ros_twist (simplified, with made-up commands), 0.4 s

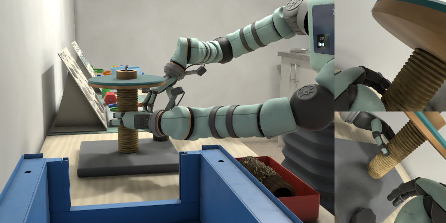R 524 -156 901, 0 0 -100, 94 35 0, 62, tips 13 2 105, 18 76 106, 3 77 105. L 629 -40 917, 14 -98 -17, -99 -14 -3, 47, tips 13 -8 105, 18 -68 105, 3 -68 105. Base. Camera 707 1096 1152, -16 -97 -19, -99 16 -1

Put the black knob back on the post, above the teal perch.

right_twist: {linear: {x: 0.009, y: 0.010, z: -0.040}, angular: {x: 0.00, y: 0.00, z: 0.00}}
right_gripper: {position: 0.062}
right_thumb: {thumb_x: 0.000, thumb_y: 0.000, thumb_z: 0.000}
right_index: {index_x: 0.000, index_y: 0.000, index_z: 0.000}
right_middle: {middle_x: 0.000, middle_y: 0.000, middle_z: 0.000}
left_twist: {linear: {x: 0.000, y: 0.000, z: 0.000}, angular: {x: 0.00, y: 0.00, z: 0.00}}
left_gripper: {position: 0.032}
left_thumb: {thumb_x: 0.000, thumb_y: 0.000, thumb_z: 0.000}
left_index: {index_x: 0.000, index_y: 0.000, index_z: 0.000}
left_middle: {middle_x: 0.000, middle_y: 0.000, middle_z: 0.000}
cmd_vel: {linear: {x: 0.000, y: 0.000}, angular: {z: 0.000}}
